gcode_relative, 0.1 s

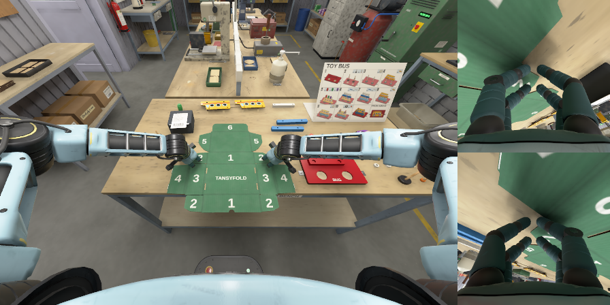R 544 -199 875, 46 0 -89, -51 82 -27, 8, tips 19 -12 131, 19 12 131, -19 12 131, -19 -12 131. L 548 171 875, 46 0 -89, 63 71 33, 8, tips 19 12 131, 19 -13 131, -19 -12 131, -19 12 131. Base. Head 0 52. Camera 129 0 1443, 62 0 -79, 0 -100 0

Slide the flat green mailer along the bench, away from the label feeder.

T1 G91 G1 X-4.0 Y0.4 Z0.0 A0.0 B0.0 C0.0 S13.1
T2 G91 G1 X-4.8 Y1.0 Z-0.3 A0.0 B0.0 C0.0 S15.4
